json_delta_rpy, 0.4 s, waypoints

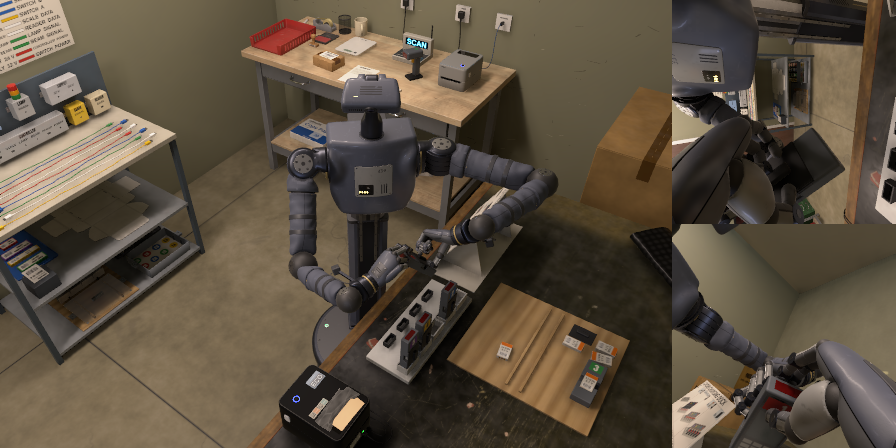R 420 59 1187, -57 73 -38, -11 39 91, 23, tips 16 25 124, 24 63 126, 6 63 125, -10 43 56, -22 41 51. L 397 118 1138, 32 -63 -71, 92 39 7, 20, tips 17 -22 107, 17 -70 107, 7 -43 71, -10 -41 61, -22 -40 55. Base. Camera 1597 -163 2362, -75 2 -66, 6 100 -4

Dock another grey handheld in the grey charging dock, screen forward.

{"right": {"position": {"x": -10.2, "y": 21.6, "z": 97.7}, "rotation": {"roll": -4.3, "pitch": 2.1, "yaw": -7.7}, "grip": 0.08, "thumb": {"thumb_x": 4.1, "thumb_y": 40.3, "thumb_z": -17.6}, "index": {"index_x": -3.9, "index_y": -19.7, "index_z": -7.2}, "middle": {"middle_x": -0.9, "middle_y": -15.9, "middle_z": -7.6}, "ring": {"ring_x": -0.1, "ring_y": 0.3, "ring_z": -0.2}, "little": {"little_x": 0.7, "little_y": -0.8, "little_z": 0.6}}, "left": {"position": {"x": -2.2, "y": 60.6, "z": 67.7}, "rotation": {"roll": 4.0, "pitch": 9.2, "yaw": 18.7}, "grip": 0.00, "thumb": {"thumb_x": 1.8, "thumb_y": -18.2, "thumb_z": -5.9}, "index": {"index_x": 3.3, "index_y": 16.8, "index_z": -6.4}, "middle": {"middle_x": -0.2, "middle_y": -0.1, "middle_z": 0.0}, "ring": {"ring_x": 0.6, "ring_y": 1.0, "ring_z": 0.6}, "little": {"little_x": 0.3, "little_y": 0.9, "little_z": 1.3}}}
